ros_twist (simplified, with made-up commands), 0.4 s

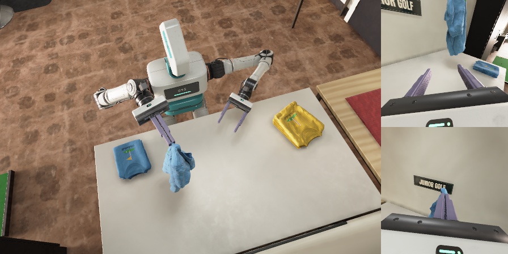R 622 -124 582, 95 29 -14, 29 -96 0, 3. L 439 172 228, 65 -71 -27, -67 -70 23, 85. Base. Camera 1013 -99 1344, -49 7 -87, 26 96 -7

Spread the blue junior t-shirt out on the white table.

right_twist: {linear: {x: -0.084, y: 0.058, z: 0.141}, angular: {x: 0.07, y: -0.23, z: 0.11}}
right_gripper: {position: 0.005}
left_twist: {linear: {x: -0.039, y: 0.006, z: 0.008}, angular: {x: 0.15, y: -0.36, z: -0.35}}
left_gripper: {position: 0.089}
cmd_vel: {linear: {x: 0.000, y: 0.000}, angular: {z: 0.000}}
